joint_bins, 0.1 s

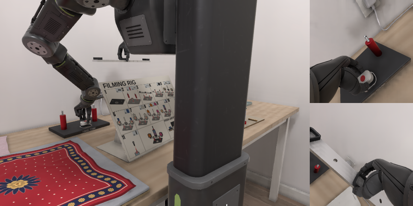R joints 86 45 -85 95 63 -64 43, 615 -171 342, 0 0 -100, 98 20 0, 32, tips 13 18 104, 20 62 105, 5 62 105, -8 36 47, -18 36 43. L joints 72 15 -122 73 33 -51 107, 571 78 48, -1 0 -100, -99 -16 1, 25, tips 13 -22 104, 19 -60 105, 5 -59 105, -9 -36 47, -18 -35 42. Torso joints 842. Base. Camera -399 405 356, 77 -60 -22, -61 -79 1

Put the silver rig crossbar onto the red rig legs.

128 128 128 128 128 128 128 56 128 128 128 128 128 128 128 128 128 128 128 128 128 128 128 126 127 128 125 127 129 128 34 128 128 128 128 128 128 128 128 128 128 128 128 128 128 128 128 128 128 128
